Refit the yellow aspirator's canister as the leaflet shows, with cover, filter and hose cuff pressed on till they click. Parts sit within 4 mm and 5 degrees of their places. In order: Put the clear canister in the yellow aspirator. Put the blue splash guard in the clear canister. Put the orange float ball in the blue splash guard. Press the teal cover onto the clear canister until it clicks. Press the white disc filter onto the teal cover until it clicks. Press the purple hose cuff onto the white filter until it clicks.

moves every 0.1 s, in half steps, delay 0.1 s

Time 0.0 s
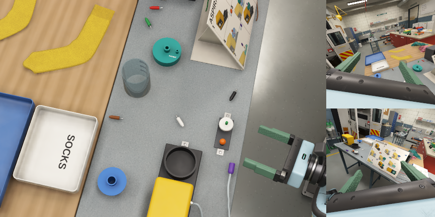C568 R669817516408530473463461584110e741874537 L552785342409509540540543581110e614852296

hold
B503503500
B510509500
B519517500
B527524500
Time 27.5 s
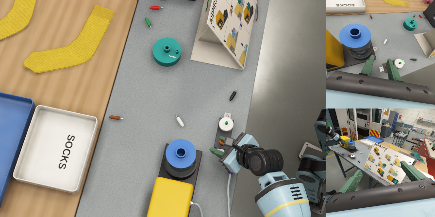C568 R642817508408530473463461584110e714874529 L541875370449572547568499574036e601823274

L547568512504546503500
L533550510504534503500
L519532506502522502500
L510516502
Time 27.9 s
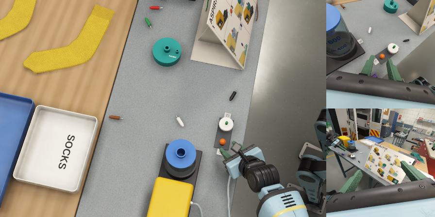C568 R642817508408530473463461584110e714874529 L550888372464570562587500550036e603822274

L504506501500504500500
hold
hold
hold
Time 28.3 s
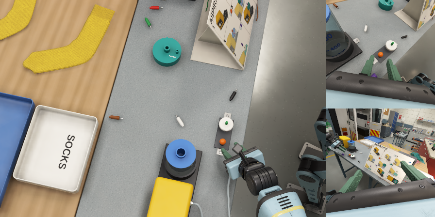C568 R642817508408530473463461584110e714874529 L552891372468569565590501543036e602823274

L499504506
L496514511
L492526521
L489536528500498498500
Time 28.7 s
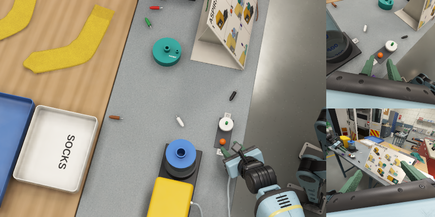C568 R642817508408530473463461584110e714874529 L551893374468569565590501543036e601824275

L488540532
L486540530
L489532525
L493522519
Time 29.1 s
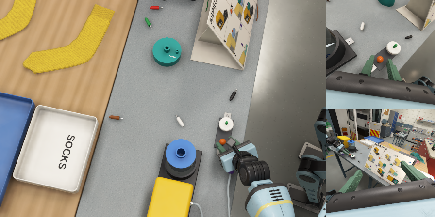C568 R642817508408530473463461584110e714874529 L548901381469569565590500544036e594833279

L496512511
L497506506498500500500
hold
hold
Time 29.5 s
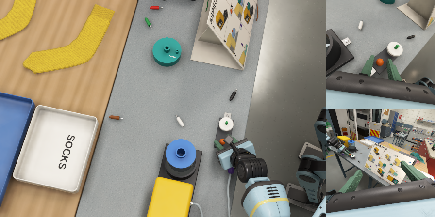C568 R642817508408530473463461584110e714874529 L548904383469570565590500544036e591837281

L498500500
L500500500500500500481
L500500500
hold
hold
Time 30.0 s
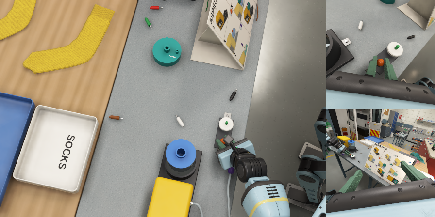C568 R642817508408530473463461584110e714874529 L547904383469570564590500544020e591837281

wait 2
L500490500
L498476498500498500500
L491452494500490500500
L482430489500482500500
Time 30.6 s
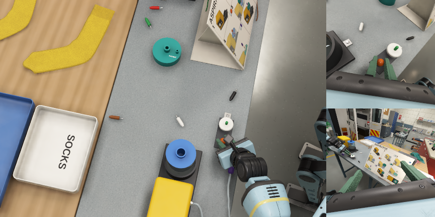C568 R642817508408530473463461584110e714874529 L547902383468570564590500544020e591836281

L471408483500472500500
L463394477500464500500
L458388474500458500500
L454394471500458500500
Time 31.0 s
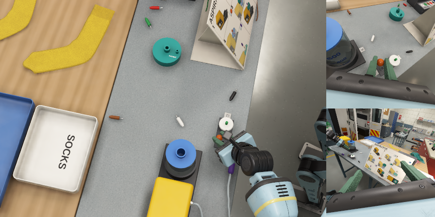C568 R642817508408530473463461584110e714874529 L542885380458570558581500559020e594829278

L446414464500458500500
L433440455500458500500
L420472449500460502500
L418496447500464502500
